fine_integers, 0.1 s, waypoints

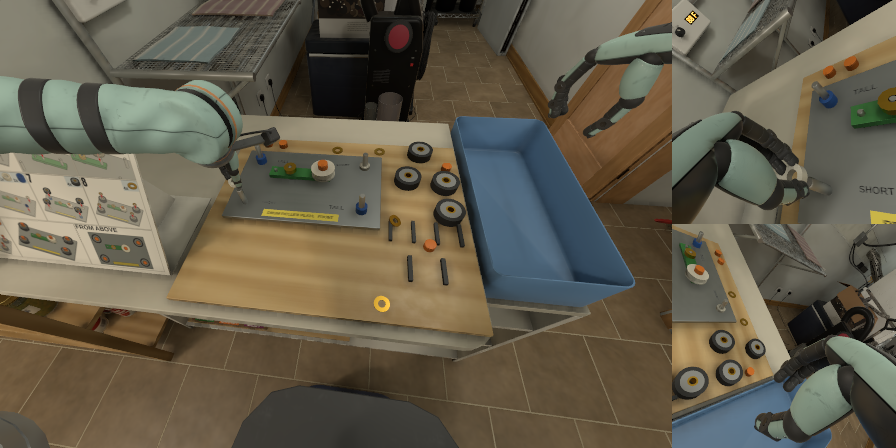R 526 -251 245, 0 0 -100, 87 50 0, 34, tips 12 16 105, 18 62 105, 3 62 105. L 520 259 97, 1 0 -100, -75 -66 -1, 16, tips 13 -24 105, 18 -51 106, 3 -53 105. Base. Head 7 42. Camera 195 11 444, 56 9 -82, 12 -99 -3
52647,-25116,24475,-15738,-27174,-24,3378,1207,1591,10455,1796,6220,10532,350,6237,10493,52044,25909,9689,-28550,12969,-120,1566,1261,-2405,10503,1783,-5138,10570,302,-5322,10526,0,0,0,1272,7303

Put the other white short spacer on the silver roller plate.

52665,-25182,24452,-15744,-27178,4,3299,1229,1577,10438,1792,6229,10524,347,6152,10478,51752,25988,9598,-28547,13100,21,163,1426,-3719,10170,1720,-4286,10314,343,-5046,10390,-22,-11,-11,1214,7334
